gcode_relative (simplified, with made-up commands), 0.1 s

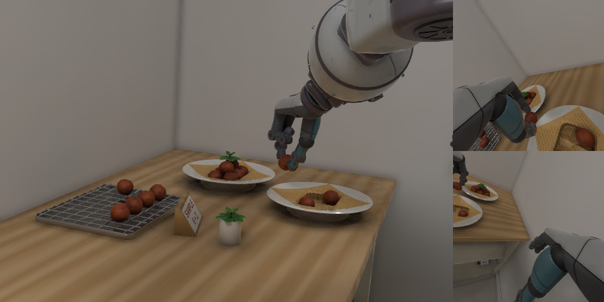R 504 63 141, 0 0 -100, 100 0 0, 119, tips 21 -14 152, 30 130 154, 6 130 155. L 673 465 109, 26 -2 -96, -96 2 -26, 13, tips 22 -34 153, 23 -81 155, 9 -54 86. Base. Camera -319 1208 384, 84 -50 -22, -50 -86 6

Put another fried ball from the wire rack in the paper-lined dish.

T2 G91 G1 X-5.0 Y-14.7 Z-4.6 A0.2 B-1.2 C-2.0 S0.5
